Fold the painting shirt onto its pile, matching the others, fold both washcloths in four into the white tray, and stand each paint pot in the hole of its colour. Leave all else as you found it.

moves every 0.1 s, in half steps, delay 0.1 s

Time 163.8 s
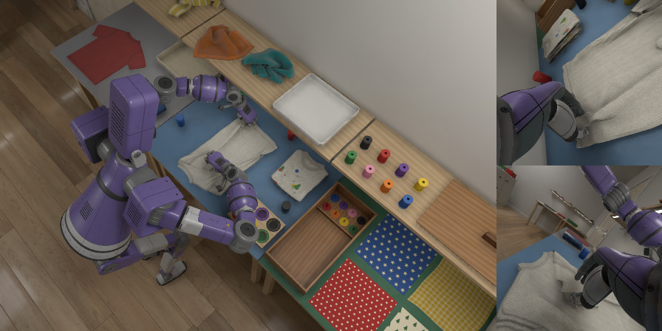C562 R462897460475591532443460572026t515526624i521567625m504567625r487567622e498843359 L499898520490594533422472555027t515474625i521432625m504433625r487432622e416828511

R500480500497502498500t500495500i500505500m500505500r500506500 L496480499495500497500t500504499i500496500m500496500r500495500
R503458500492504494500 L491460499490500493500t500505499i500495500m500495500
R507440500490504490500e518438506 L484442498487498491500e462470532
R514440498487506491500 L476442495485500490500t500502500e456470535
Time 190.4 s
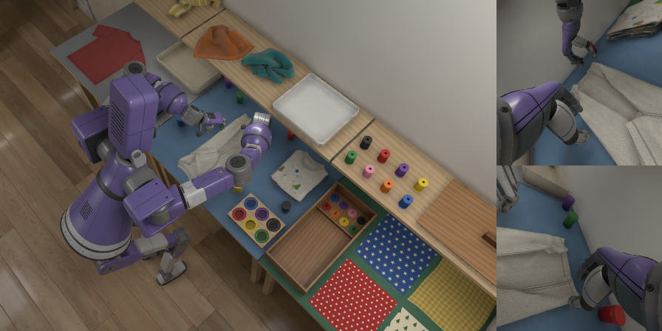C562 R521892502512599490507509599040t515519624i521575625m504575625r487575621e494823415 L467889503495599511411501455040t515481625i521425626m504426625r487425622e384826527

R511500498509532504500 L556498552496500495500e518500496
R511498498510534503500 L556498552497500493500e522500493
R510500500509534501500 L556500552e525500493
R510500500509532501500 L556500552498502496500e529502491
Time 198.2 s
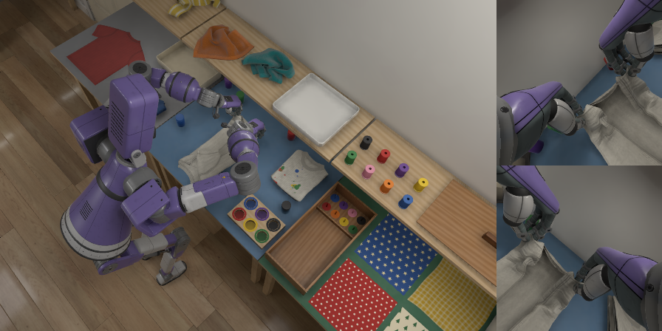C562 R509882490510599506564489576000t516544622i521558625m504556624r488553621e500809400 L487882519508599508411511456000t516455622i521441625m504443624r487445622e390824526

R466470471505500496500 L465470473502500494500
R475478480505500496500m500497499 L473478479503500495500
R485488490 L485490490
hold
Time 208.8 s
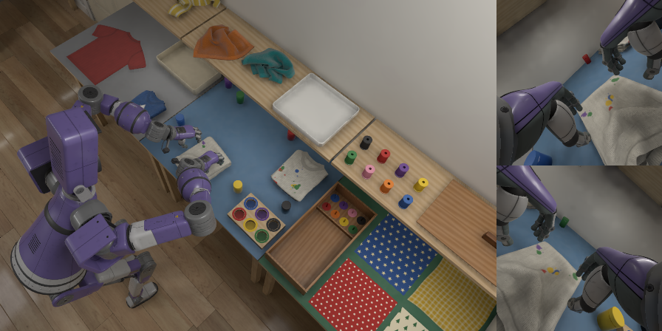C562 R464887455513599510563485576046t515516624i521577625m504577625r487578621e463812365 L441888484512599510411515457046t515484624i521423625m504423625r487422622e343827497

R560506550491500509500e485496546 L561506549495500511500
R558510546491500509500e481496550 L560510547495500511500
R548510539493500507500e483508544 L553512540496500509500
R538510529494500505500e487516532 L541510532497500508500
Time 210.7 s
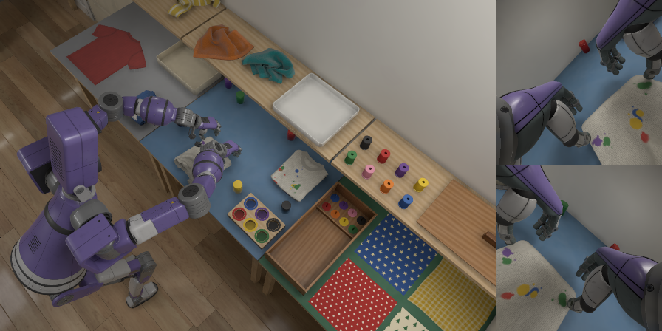C562 R481894468501600495565504576046t515516624i521577625m504577625r487578621e456816382 L459894497495600501410496456046t515484624i521423625m504423625r487422622e366827488

R500530503494502505500 L506530502
R500530500 L502530501
R500526500 L500526500
R500520500 L498522499e505504496
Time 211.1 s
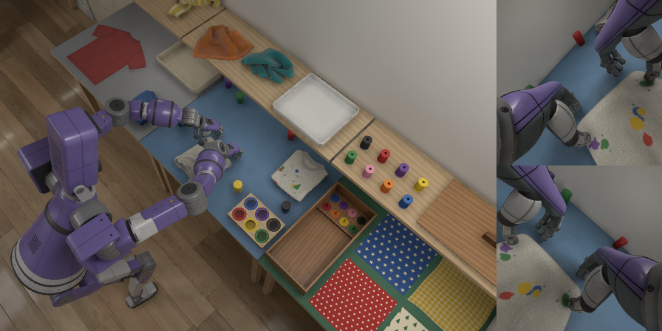C562 R481901469496599490566511574046t515516624i521577625m504577625r487578621e453823387 L461901497489599498410489457046t515484624i521423625m504423625r487422622e371832484

R500510500
R500504500
hold
Rt500501500
hold
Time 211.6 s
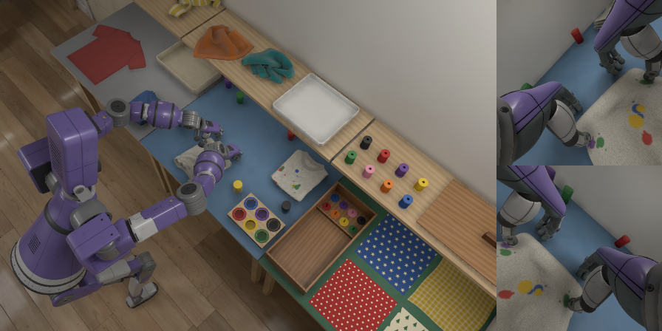C562 R481903469496599490566511574046t515516625i521577625m504577625r487578621e453823387 L460903497489599498410490457046t515483624i521423625m504423625r487422622e372831483

hold
hold
hold
Rt501501501
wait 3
Lt500501500
Rt500501499
hold
Rt500503499i500499500m500498500r500498500 Lt500498500i500502500m500502500r500502500
Rt500504500m500499500r500494500 L500502500t500496500m500501500r500506500
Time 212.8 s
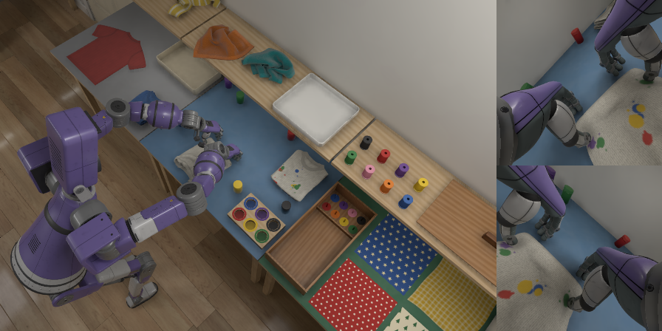C562 R481903469496599490566511574046t516516624i521577625m504577625r487578621e453823387 L460903497489599498410490457046t515484624i521423625m504423625r487422622e371831483

R498502499t499501500m500499500r500499500 L498502499t500499500i500501500r500501500
R498502496m500499500r500496500 L494502498t500499500i500501500r500504500
R496500495t500506499i500497500m500497499r500496500 L494500498t500495500i500504500m500502500r500504500
R496500495t500504500m500496500r500496500 L495500497t500497500m500504500r500504500
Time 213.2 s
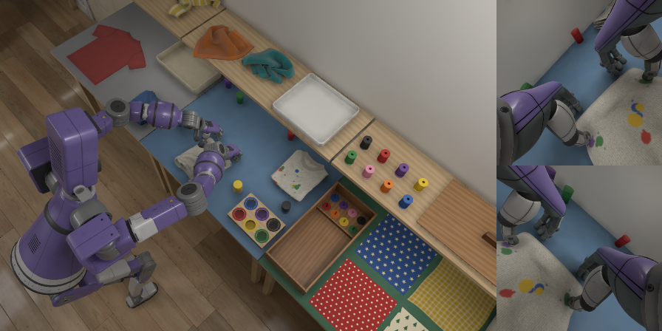C562 R481903468496599490566510574043t515518624i521576625m504576625r487575621e453823387 L460903497489599498410490457043t515482624i521424625m504424625r487425622e371831484

R496500495t500504500i500496500m500495500r500496500 L497500498t500496500i500505500m500505500r500504500
R496500495t500503500i500496500m500496500r500497500 L494500498t500496500i500505500m500505500r500503500
Rt500503500i500496500m500495500r500496500 L494500498i500505500m500505500r500504500
R498500496t500503500i500496500m500495500r500496500 L494500498t500496500i500505500m500505500r500504500
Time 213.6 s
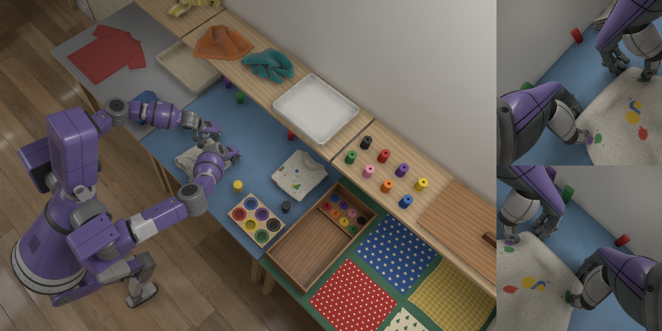C562 R480903467496599490566510574033t515523624i521572625m504571625r487569621e454822385 L459903496489599498410490457034t515478624i521430625m504429625r488431622e370831485

R495500497t500503500i500496500m500495500r500495500 L497500498499500502500t500496500i500505500m500505500r500505500
R496500495t500503500i500496500m500495500 L495500497t500496500i500505500m500505500
R496502495t499503500i500496500m500495500r500496500 L495500497t500496500i500505500m500505500r500504500
R495502494t500503500i500496500m500495500r500495500 L492502497t500496500i500506500m500505500r500505500
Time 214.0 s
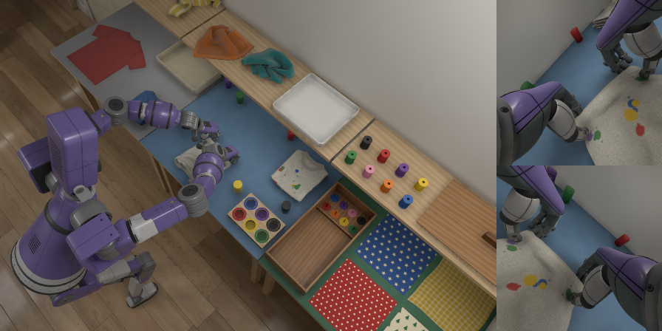C562 R479902466496599490566510574025t515526624i521567625m504565625r488564621e455822385 L458903496489599498410489457023t515473624i521436626m504435625r488436622e369831485

R493500493t499504500i500495500m500495500r500495500 L492502497t500496500i500506500m500505500r500505500
R496500495t500504500i500495500m500495500r500495500 L492500497t499496500i500506500m500505500r500505500
Rt500504500i500495500m500495500r500495500 L497500498t499495500i500507500m500505500r500505500
Rt500504500i500495500m500495500r500495500 Lt500495500i500507499m500505500r500505500
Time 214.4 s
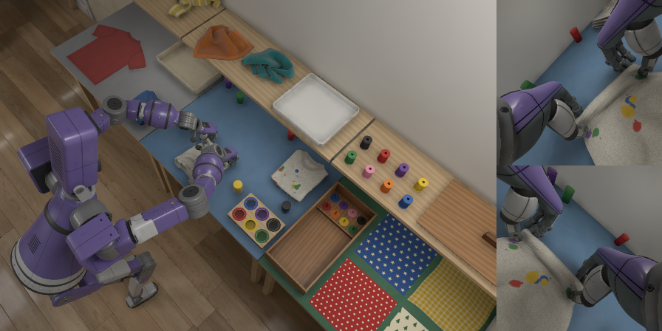C562 R478902465496599490566510574016t515530624i521563626m504559625r488559622e456821383 L456903495489599498410489457013t515469624i521442626m504441625r488441622e368831486

R498502499t500504500i500494500m500494500r500495500 Lt500494500i500508499m500506500r500505500
Rt500505500i500494500m500494500r500495500 Lt500493499i500509498m500506499r500505500
Rt500506500i500493500m500494500r500495500 Lt500495499m500506499r500505500
Rt500507499i500493499m500493499r500495500 Lt500496499i500504499m500507499r500505500
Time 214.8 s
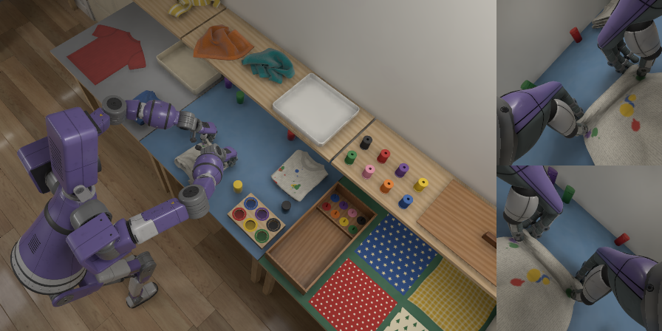C562 R478902465496599490566510574009t515532625i521558626m504554626r487553622e456821383 L456902495489599498410489457007t515468626i521446627m504446626r487447622e368830486

Rt500508500i500492499r500496500 Lr500504500
Rt500504499i500491498 Lt500488497i499506498m501502499
Rt500511497i499493498m501496498 Lt501481495i499510496m501503497
Rt501519494i498488496m501493497 Lt501476493i498514495m501504497
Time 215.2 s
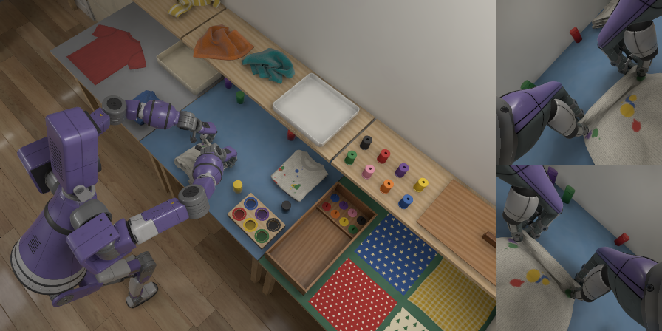C562 R478902465496599490566510574005t515532626i522554627m503550627r487547622e456821383 L456902495489599498410489457006t515470626i522448626m503450626r487453622e368830486

Rt501525492i498487495m501492496
hold
hold
hold
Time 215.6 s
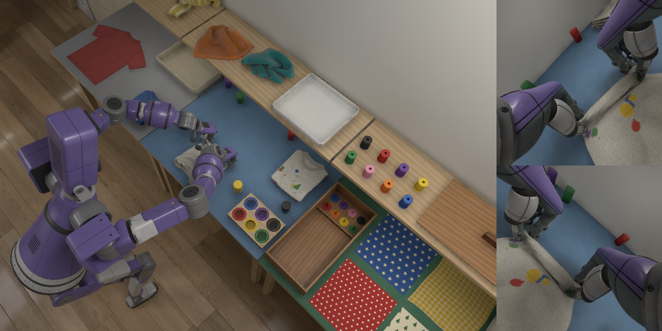C562 R478902465496599490566510574003t515533626i521553627m504550627r487547622e456821383 L456902495489599498410489457004t515467626i521448626m504448626r487453622e368830486

R500500500 L499500502m501506497
R498492499 L498492499
R497480498499498502500 L496482495
R495466494 L494468491502498501500
R491456491 L491458489
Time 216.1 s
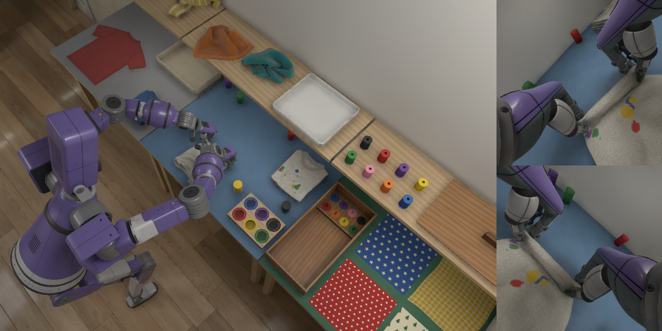C562 R478900465495599489565511575003t515533626i521553627m504550627r487547622e456820383 L456900494489599498410489457004t515467626i521448626m505448626r487453622e367830487

R488454489501500498500 L488454486501498498500
R485456490502500497500 L483456486
R487464491 L484464488500500497500
R490472490503500500500e505474486 L487472491500500497500e485480511
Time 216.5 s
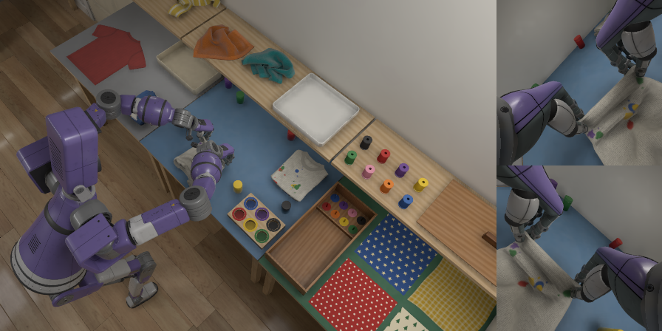C562 R475891463497599490566509575003t515533626i521553627m504550627r487547622e458814379 L453891492489599499411490456004t515467626i521448626m505448626r487453622e363825489

R495486494 L493486493501500498500
L498494496
hold
hold
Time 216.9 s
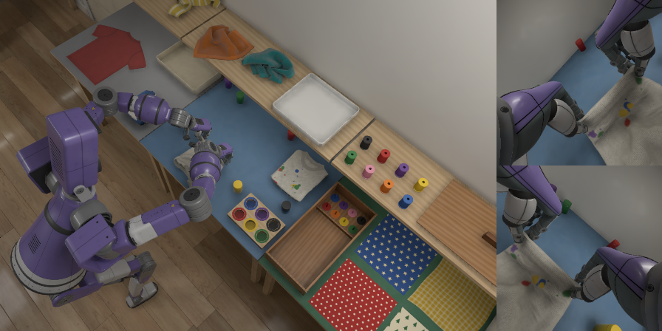C562 R474888462497600491566509575003t515533626i521553627m504550627r487547622e459811377 L452889491491600500411491456004t515467626i521448626m505448626r487453622e361823491

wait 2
R495488497501500498500 L495488497
R489472492502500497500 L489474492500500497500
R480454486503500495500 L480456486502500494500
R477448481505500496500 L474448481503500495500
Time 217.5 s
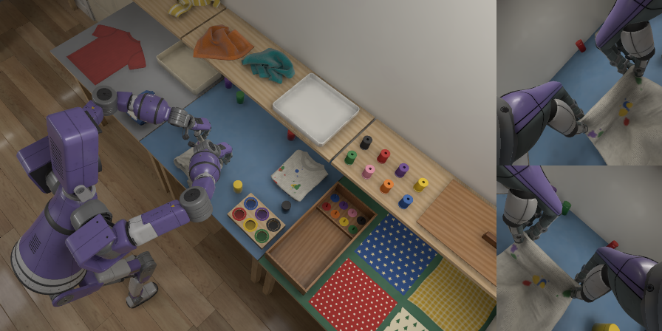C562 R473886461498600492566507575003t515533626i521553627m504550627r487547622e459809375 L451886490491600499411492456004t515467626i521448626m505448626r487453622e360821492

R477442481505500496500 L475442480503500495500
R477442481505500496500e502456470 L475440480502500494500
R477440481505500496500 L475440480502500494500
R475440480505500496500 L474440481503500495500e475468507
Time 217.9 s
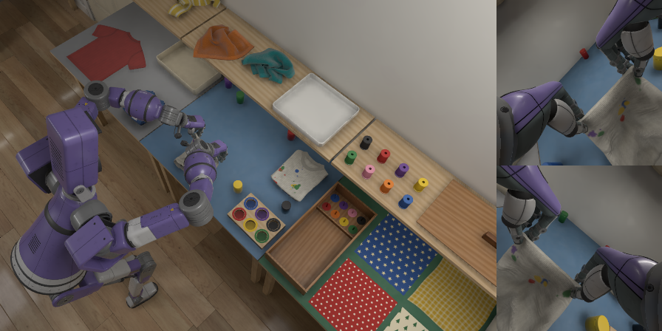C562 R468875458501600496566502575003t515533626i521553627m504550627r487547622e460802369 L446875486496600501410497456004t515467626i521448626m505448626r487453622e353817494

R475440480505500496500 L475442480505500493500e477468505
R476442478505500493500 L475442480503500492500
R476440478506500495500 L476440478503500492500
R476440478506500495500 L476440478503500492500
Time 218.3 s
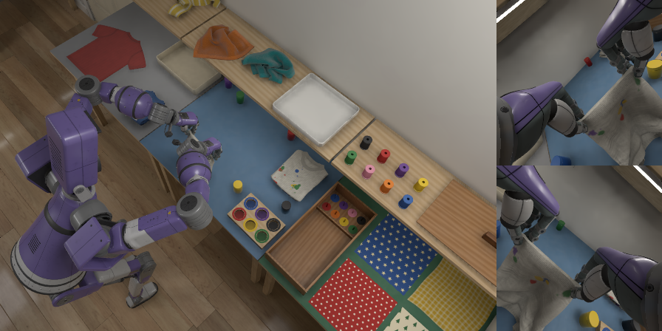C562 R464862454505600500566497575003t515533626i521553627m504550627r487547622e460794363 L441863482501600504410503456004t515467626i521448626m505448626r487453622e347811496

R478438479506500495500 L478440479505500493500
R480440483506500495500e491466474 L480440483505500493500
R483438486506500495500e493474475 L483438486503502492500e481470499
R487440488506500495500e500492476 L487438488503500492500
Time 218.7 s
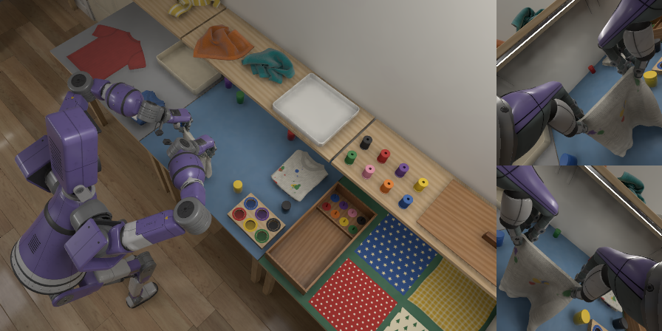C562 R459850450509599505565490575003t515533626i521553627m504550627r487547622e459788357 L437850478506600507411509456004t515467626i521448626m505448626r487453622e343806497

R491438489506500495500 L490436490503500492500
R494438491505500496500e500494480 L493436493505500493500
R495446494503500495500e502500487 L495446494503500495500
R496458495502500497500e501502491 L496458495502500497500
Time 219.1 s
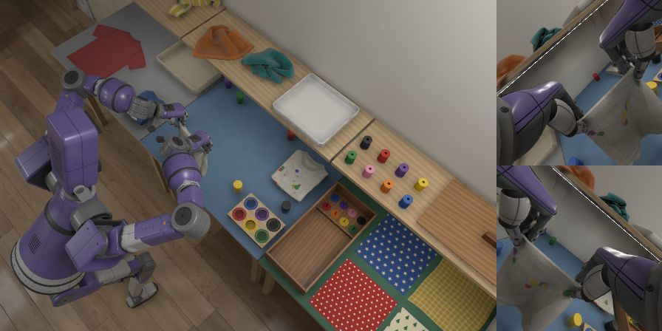C562 R457837448512599509565485575003t515534626i521553627m504550627r487547622e459786352 L435838476512599510411515456004t515467626i521448626m505448626r487453622e340801496

R500478497 L500478497
R500492500 L500494500
hold
hold
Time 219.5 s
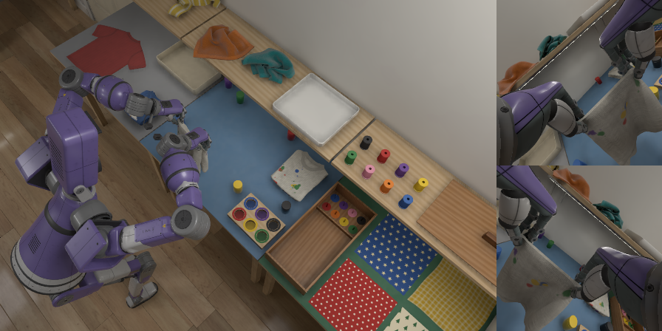C562 R457832447514598510565483574003t515534626i521553627m504550627r487547622e459786351 L434832476513599511411517457004t515467626i521448626m505448626r487453622e340798496

hold
hold
hold
hold
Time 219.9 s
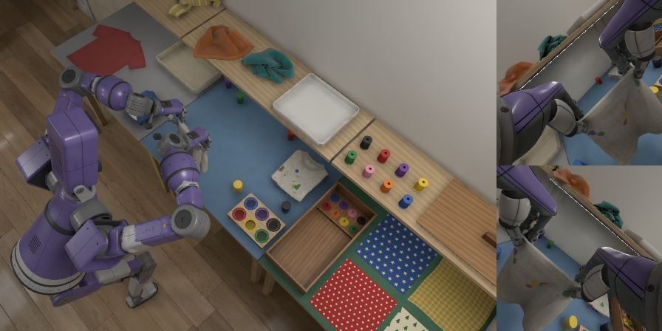C562 R457832447514598510565483574003t515534626i521553627m504550627r487547622e459786351 L434832476513599511411517457004t515467626i521448626m505448626r487453622e340798496

hold
hold
hold
hold
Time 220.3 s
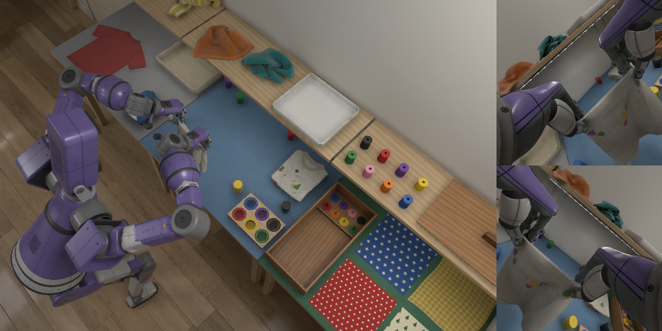C562 R457832447514598510565483574003t515534626i521553627m504550627r487547622e459786351 L434832476513599511411517457004t515467626i521448626m505448626r487453622e340798496

hold
hold
hold
hold
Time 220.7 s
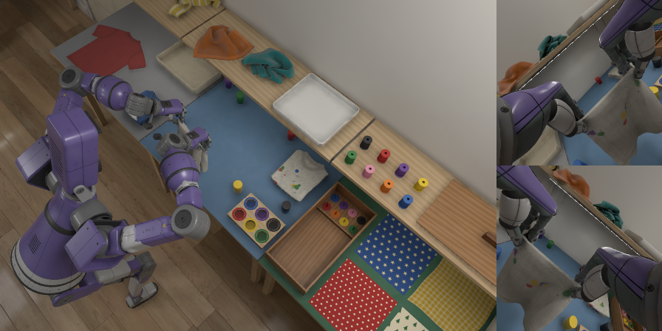C562 R457832447514598510565483574003t515534626i521553627m504550627r487547622e459786351 L434832476513599511411517457004t515467626i521448626m505448626r487453622e340798496

hold
hold
hold
hold
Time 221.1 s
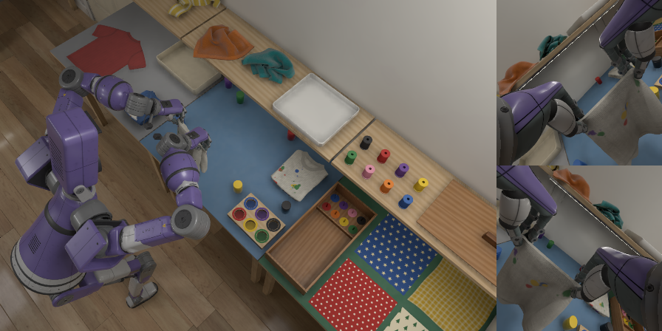C562 R457832447514598510565483574003t515534626i521553627m504550627r487547622e459786351 L434832476513599511411517457004t515467626i521448626m505448626r487453622e340798496

hold
hold
B501499500
B502496500
B504492501
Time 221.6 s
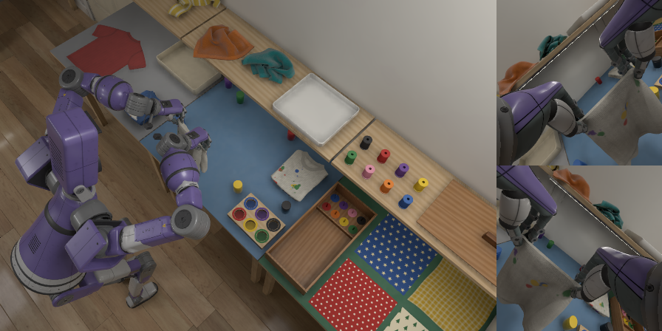C562 R457831447514598510565483574003t515534626i521553627m504550627r487547622e459786351 L434832476513599511412517457004t515467626i521448626m505448626r487453622e340798496

B505488502
B507485502
B508482502
B510478502
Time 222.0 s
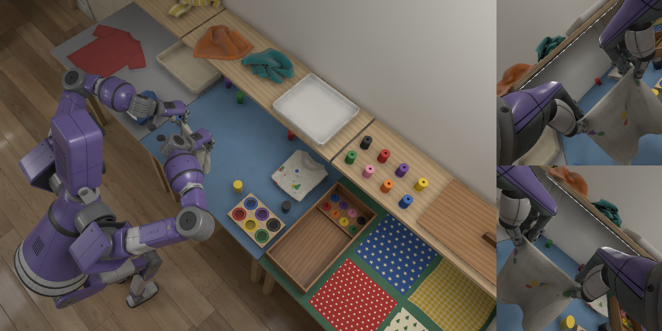C562 R461832445514598510564483575003t515534626i521553627m504550627r487547622e463786350 L438832474513599511412517456004t515467626i521448626m505448626r487453622e343798494

B511475503
B513472503
B514469503
B514468503
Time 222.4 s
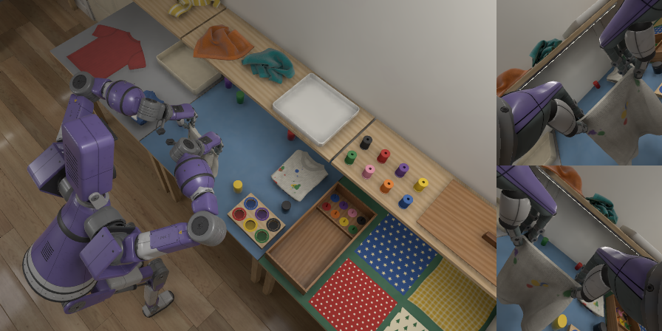C562 R470832441514598511564483575003t515534626i521553627m504550627r487547622e473786346 L447832470513599511412517456004t515467626i521448626m505448626r487453622e352798489

B515466504
B516464504
B518461504
B518460504
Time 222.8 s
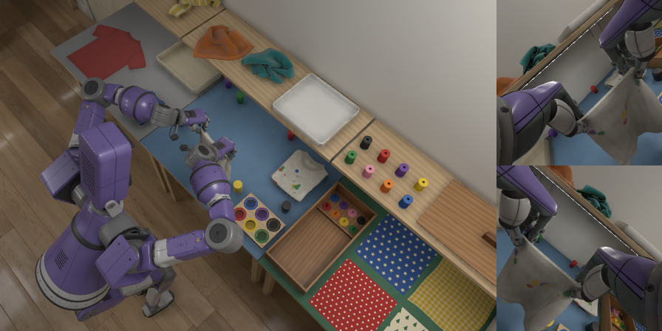C562 R484831435514598511563483576003t515534626i521553627m504550627r487547622e491786338 L461832463513599511413517455004t515467626i521448626m505448626r487453622e368798480

B518460504
B518460505
B519459505
B519459505
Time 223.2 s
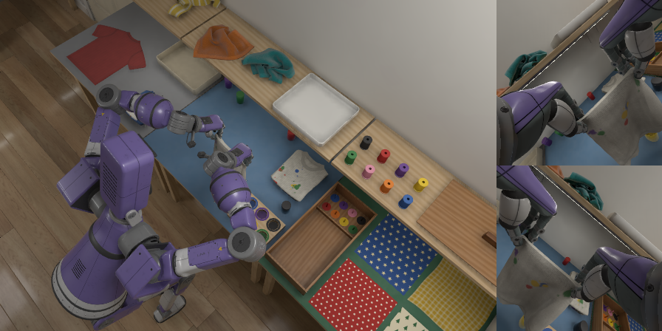C562 R498831429514598511562483577003t515534626i521553627m504550627r487547622e503786334 L474832457513599511413517454004t515467626i521448626m505448626r487453622e379798474

Lt502479493 B519458504
B518459504
B517461504
B517462504
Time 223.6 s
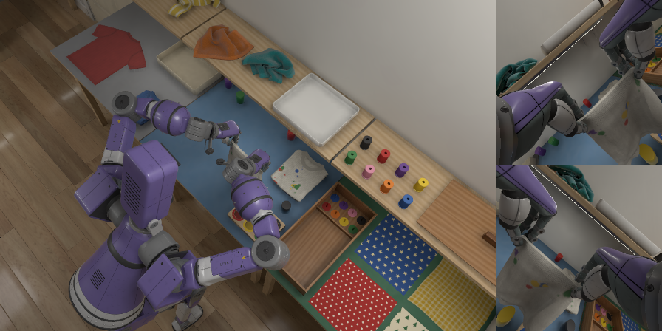C562 R514832423513598511561483577003t515534626i521554627m504550627r487547622e520786327 L490832450513599511414517453004t515467626i521448626m505448626r487453622e395798466

B516464504
B516466504
B514468504
B513470503
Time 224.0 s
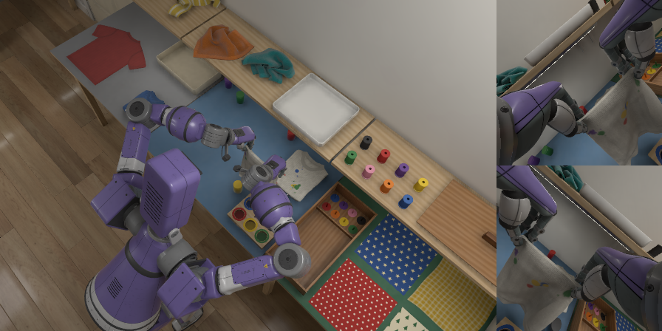C562 R528832417513598511560483578003t515534626i521554627m504550627r487547622e536786322 L504832444513599511414517451004t515467626i521448626m505448626r487453622e408798459

R497500500501500498500 B512472503
B511476502
B510479502
B508482502
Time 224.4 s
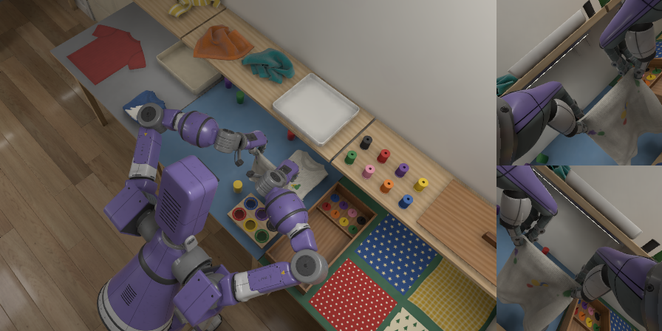C562 R540832412514598512559482578003t515534626i521554627m504550627r487547622e549786317 L516832439512599512415517451004t515467626i521448626m505448626r487453622e420798453

B507485502
B505489501
B503493501
hold
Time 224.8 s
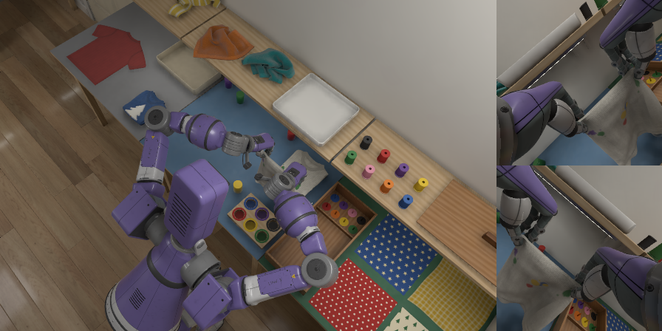C562 R545832411513598512559482579003t515534626i521554627m504550627r487547622e554786316 L520832437512599512415517450004t515467626i521448626m505448626r487453622e424798451

L497498500500500497500
hold
hold
hold
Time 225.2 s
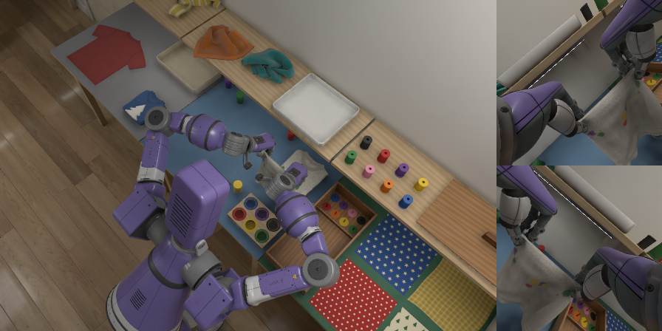C562 R545832411514598512559482579003t515534626i521554627m504550627r487547622e554786315 L520832438514598512415518450004t515467626i521448626m505448626r487453622e424799451

hold
hold
hold
hold
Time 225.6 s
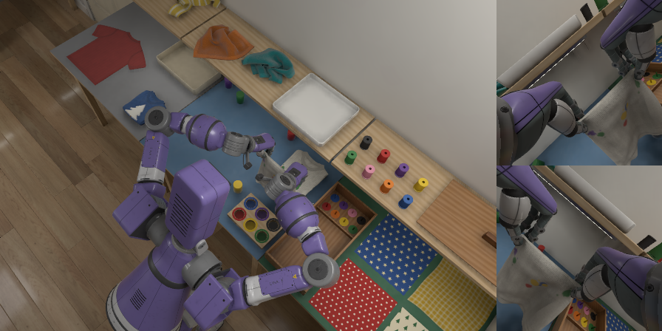C562 R545832411514598512559482579003t515534626i521554627m504550627r487547622e554786315 L521832437514598511415518450004t515467626i521448626m505448626r487453622e424799451

hold
hold
hold
hold
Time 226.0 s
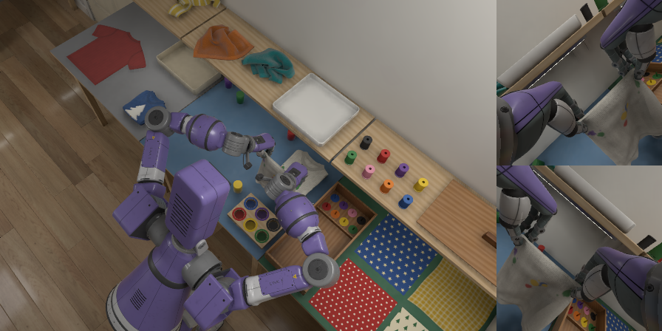C562 R545832411514598512559482579003t515534626i521554627m504550627r487547622e554786315 L521832437514598511415517450004t515467626i521448626m505448626r487453622e424799451

hold
hold
R503502502506498495500 L502502504505498493500
R508504506514498490500 L505504506509498487500
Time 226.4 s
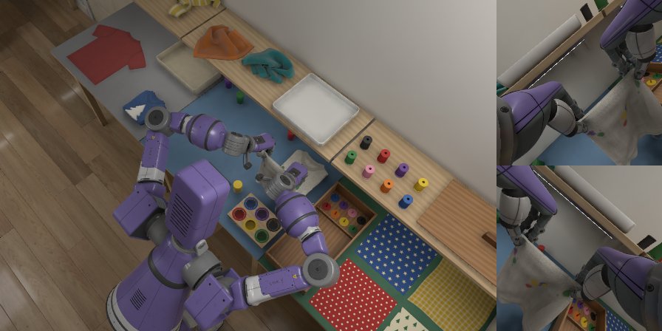C562 R545832411514598512559482579003t515534626i521554627m504550627r487547622e554786315 L521832437514598512415518450004t515467626i521448626m505448626r487453622e424799451

R515508510521496488500 L510508510513498478500
R520510514524494483500 L515510513517496473500
R524514517528494481500 L519512518518496471500
R525516520530494479500 L522514521518496471500
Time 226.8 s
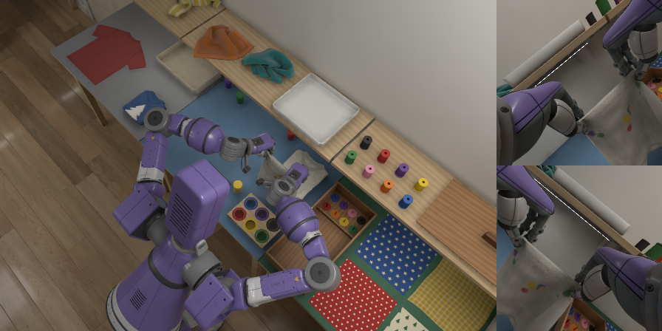C562 R548833413522594525555467577003t515534626i521554627m504550627r487547622e556790313 L523833440527594520420533451004t515466625i521448626m505447626r487453622e422802452

R530518524530496479500e512540496 L524518525519498470500
R532520528528498481500 L527520527519500470500
R536520533531500480500 L531522532519500470500e503538502
R537522534530500482500 L536522536518500471500e509540501
